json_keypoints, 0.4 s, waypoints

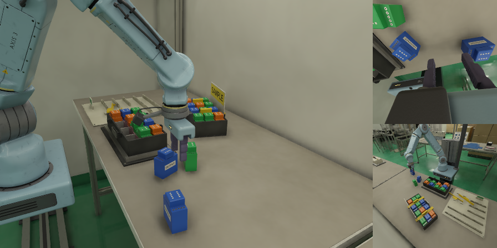R 438 -235 127, 0 0 -100, -9 -100 0, 48. Base. Camera 167 -788 441, 45 81 -38, 88 -48 1
{"arm": {"points": [438.3, -235.0, 246.8, 441.4, -201.0, 126.8, 435.2, -269.0, 126.8]}, "base": [0.0, 0.0, 0.000]}

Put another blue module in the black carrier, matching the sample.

{"arm": {"points": [384.8, -322.4, 239.6, 388.2, -289.7, 119.3, 380.6, -357.5, 119.9]}, "base": [0.0, -0.1, 0.000]}
